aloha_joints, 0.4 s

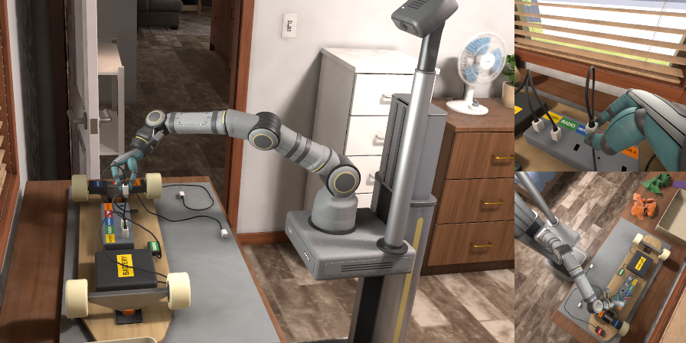R joints 5 55 -30 50 76 67 -31, 675 -44 146, 0 62 -79, 100 0 0, 5, tips 13 25 104, 13 47 106, 6 38 52. Torso joints 460. Base. Camera 768 1495 842, -27 -88 -38, -96 26 8
[0.085, 0.959, -0.532, 0.868, 1.335, 1.164, -0.533, 0.06, 0.013, 0.025, 0.104, 0.013, 0.047, 0.106, 0.006, 0.038, 0.052, 0.460, 0.000, 0.000, 0.000]

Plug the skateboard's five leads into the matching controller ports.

[0.096, 1.027, -0.440, 0.910, 1.429, 1.105, -0.595, 0.00, 0.016, 0.042, 0.098, 0.017, 0.029, 0.098, 0.006, 0.038, 0.052, 0.460, 0.000, 0.000, 0.000]
